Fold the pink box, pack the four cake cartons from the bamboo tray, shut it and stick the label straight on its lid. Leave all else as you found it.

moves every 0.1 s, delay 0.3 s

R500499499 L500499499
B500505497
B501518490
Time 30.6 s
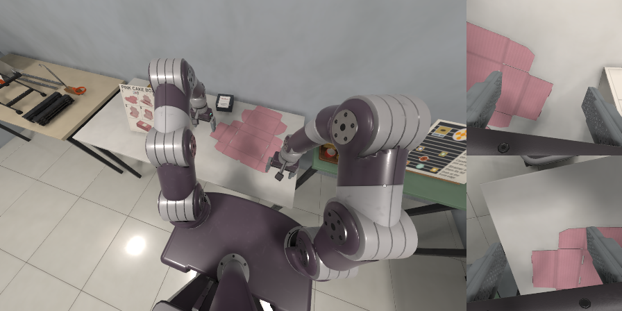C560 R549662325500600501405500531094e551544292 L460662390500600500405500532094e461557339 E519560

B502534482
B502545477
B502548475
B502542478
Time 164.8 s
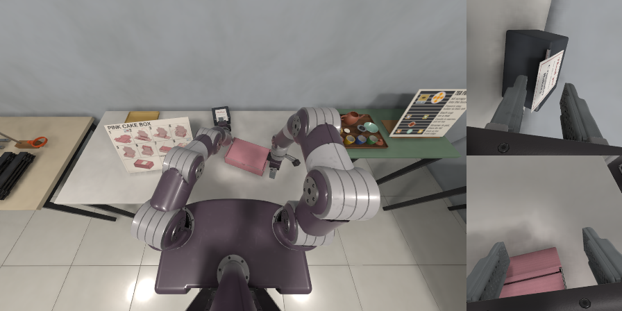C559 R554688342510599490457495410086e547570314 L479693433482537591493407536040e475621337 E500560

L500498499
L500502498
L500491497500500500500
L500476495503500501500
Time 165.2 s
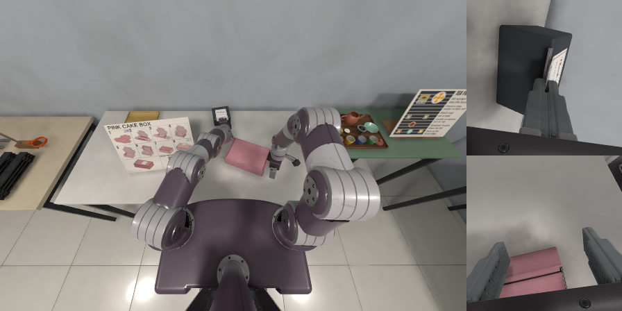C559 R554688342510599490457495410086e547571315 L479694438483536592493407535000e474625338 E500560

L502461490506501501500
L504454483508501501500
L511465471506504501500
L521481460504508501500
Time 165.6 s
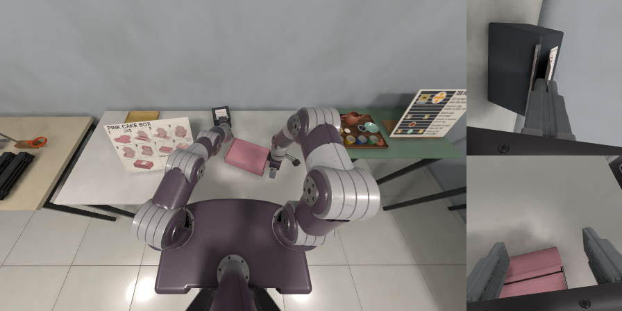C559 R554689341510599489457495410086e547570313 L479688436482533593494406533000e475615336 E500560

L528492450502511500500
L532498444501512500500
L534501441500513500500
L534502440500513500500
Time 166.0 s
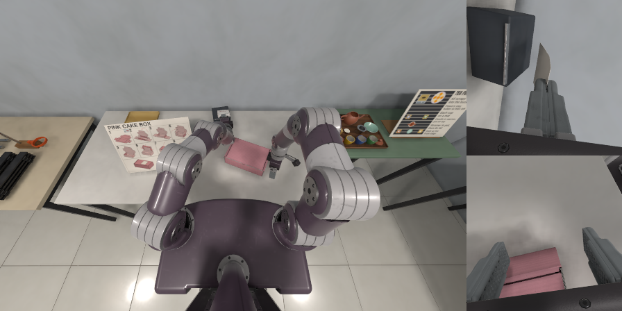C559 R554688342510599489457495410086e547571315 L486675423490526596497403526000e478601331 E500560

L534502440500513500500
L534502440501514500500
L534502440501514500500
L534502440500514500500
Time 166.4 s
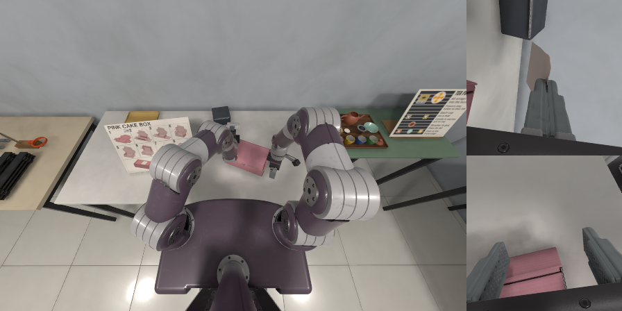C559 R554688342510599489457495410086e547571315 L500676398508526596502404526000e486595322 E500560

L534502439500514500500
L532501443501513499500
L520500464501508499500
L507500487500503500500
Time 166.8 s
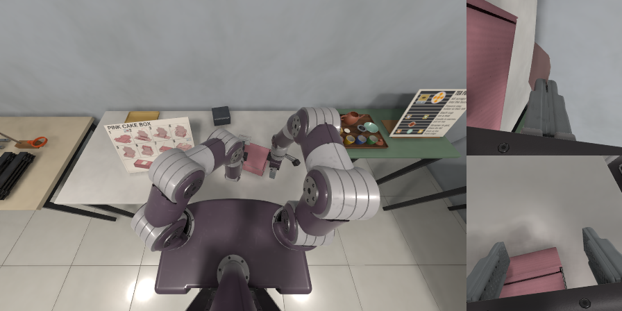C559 R553688342510599489457495410086e547571315 L515677372527526593508404525000e495594310 E500560

hold
hold
L499509507
L499517512
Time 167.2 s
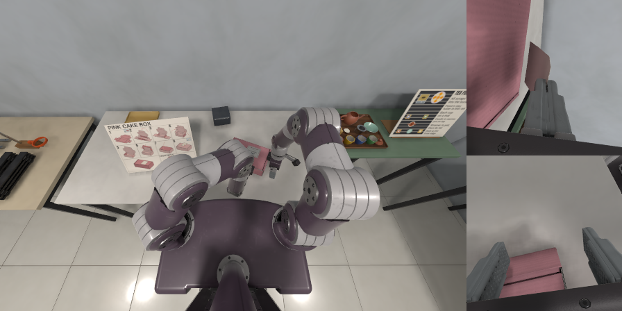C559 R553688342510599490457495410086e547571315 L522678360536526590510403524000e499594306 E500560

L498519508
L498517500
L497515494
L497515491
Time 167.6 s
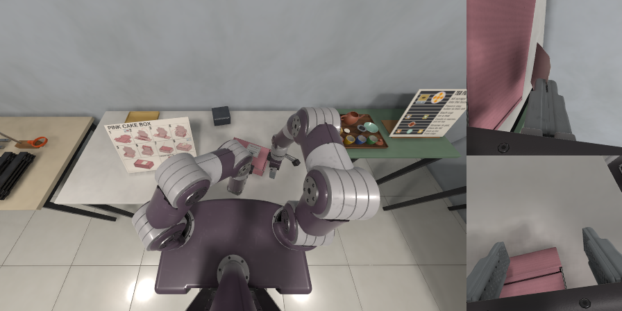C559 R553688342510599490457495410086e547571315 L522682364536526590510403524000e498600309 E500560

L497514493
L497512495500500500514
hold
L498499497499500500500
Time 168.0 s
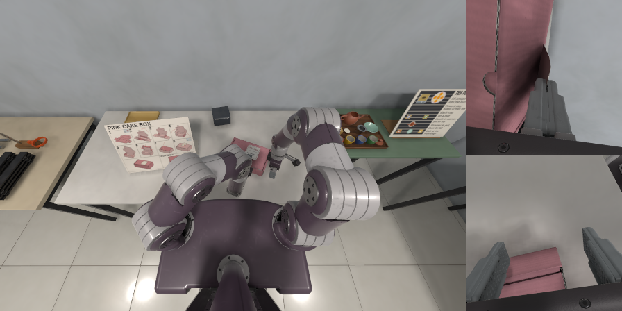C559 R553688342510599490457495410086e547571315 L521690361536526590510403524000e499607308 E500560

L494495487495500502500
L491495479491500504486
L497497491486500506500
L503502508482500507500
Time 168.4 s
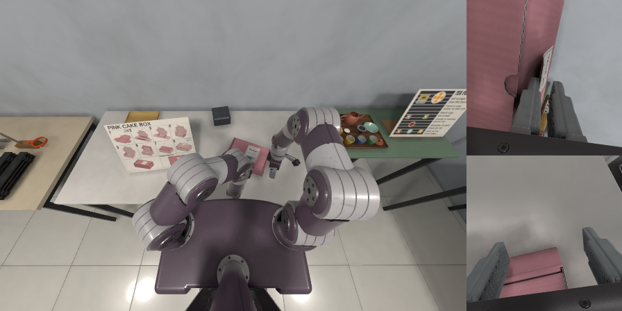C559 R553688342510599490457495410086e547571315 L520692360536527589510404525014e499606307 E500560

L506511517485500506500
L505518516492500503500
L503513508497500501500
L501505502498500501500
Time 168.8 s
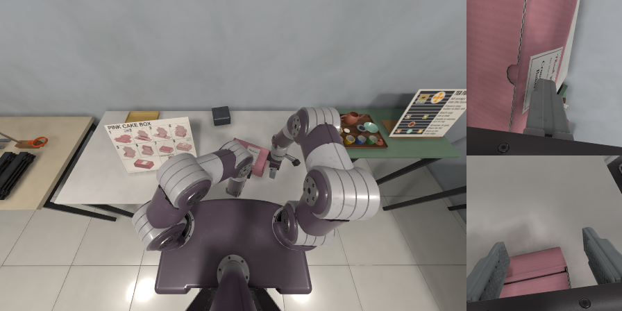C559 R553688342510599490457495410086e547571315 L520692359533548581518412545000e498595310 E500560

L503499510497500501500
L507494520495500502500
L508499522
L506506515
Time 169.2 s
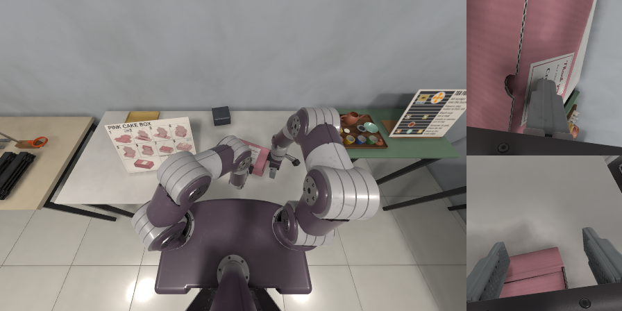C559 R554688342510599490457495410086e547571316 L522695363532552579520415549000e498596313 E500560

L503506506
L500504502
L503499509498500501500
L507495519
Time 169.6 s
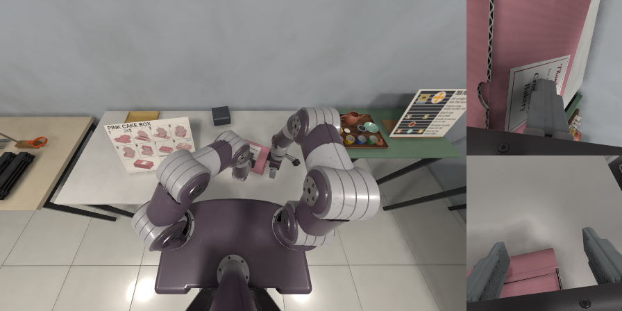C559 R554688342510599490457495410086e547571315 L525695371531555577521417551000e496596315 E500560

L508500521498500500500
L505505514
L502505505500500500500
L498502498500500500523
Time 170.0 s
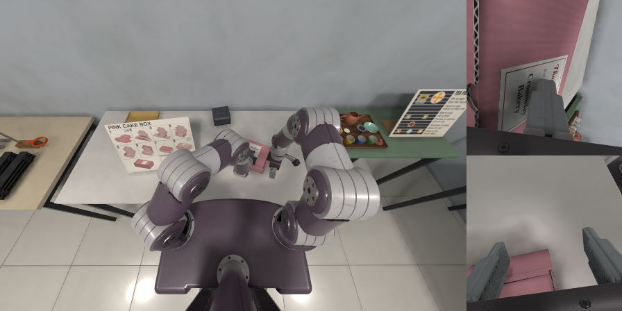C559 R553688342510599490457495410086e547571315 L527694376531557576521418553000e496596317 E500560

L494488487
L489474473499500501537
L486467464
L484464461500500500518
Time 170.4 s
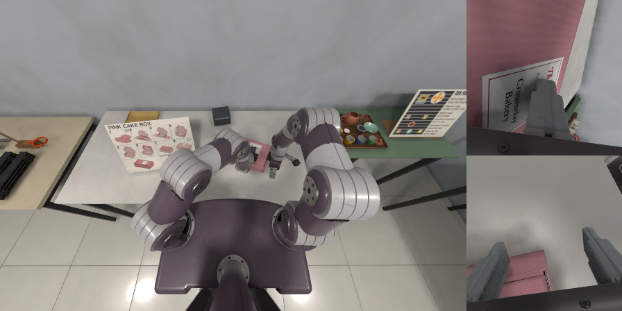C559 R554688342510599490457495410086e547571315 L528693380531555577520417551017e496594318 E500560

L483465460501500499500
L485469464
L490481477e495482483
Le497494492
